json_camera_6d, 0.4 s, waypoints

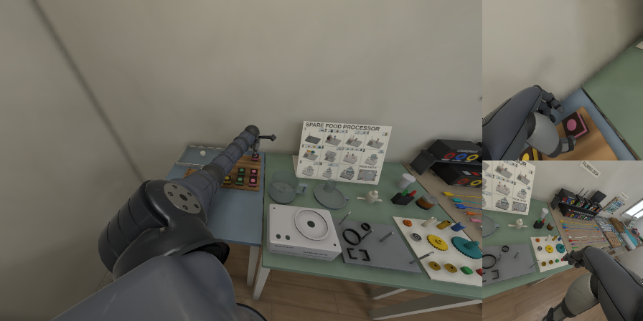R 489 179 262, 0 75 66, 81 -39 44, 96, tips 15 -12 123, 21 106 124, 4 106 125, -13 107 122, -28 104 102. L 85 -49 952, 0 75 66, -21 65 -73, 28, tips 15 -17 124, 15 -76 125, 7 -43 74, -10 -40 66, -21 -39 59. Base. Head 54 41. Camera 659, 0 -75 -66
{"right": {"position": [0.489, 0.179, 0.262], "rotation": [-0.585, -0.536, 0.609, 0.811, -0.387, 0.439], "gripper": 0.096, "thumb": [0.015, -0.012, 0.123], "index": [0.021, 0.106, 0.124], "middle": [0.004, 0.106, 0.125], "ring": [-0.013, 0.107, 0.122], "little": [-0.028, 0.104, 0.102]}, "left": {"position": [0.085, -0.049, 0.952], "rotation": [0.979, 0.136, -0.154, -0.206, 0.650, -0.732], "gripper": 0.028, "thumb": [0.015, -0.017, 0.124], "index": [0.015, -0.076, 0.125], "middle": [0.007, -0.043, 0.074], "ring": [-0.010, -0.040, 0.066], "little": [-0.021, -0.039, 0.059]}, "base": [0.000, 0.000, 0.000], "head": [0.946, 0.722]}

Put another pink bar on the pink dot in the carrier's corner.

{"right": {"position": [0.489, 0.179, 0.262], "rotation": [-0.585, -0.536, 0.608, 0.811, -0.387, 0.439], "gripper": 0.096, "thumb": [0.015, -0.012, 0.123], "index": [0.021, 0.106, 0.124], "middle": [0.004, 0.106, 0.125], "ring": [-0.013, 0.107, 0.122], "little": [-0.028, 0.104, 0.102]}, "left": {"position": [0.086, -0.029, 0.970], "rotation": [0.978, 0.138, -0.155, -0.207, 0.649, -0.732], "gripper": 0.028, "thumb": [0.015, -0.016, 0.124], "index": [0.015, -0.076, 0.125], "middle": [0.007, -0.043, 0.073], "ring": [-0.010, -0.040, 0.066], "little": [-0.021, -0.039, 0.058]}, "base": [0.000, 0.000, 0.000], "head": [0.945, 0.722]}
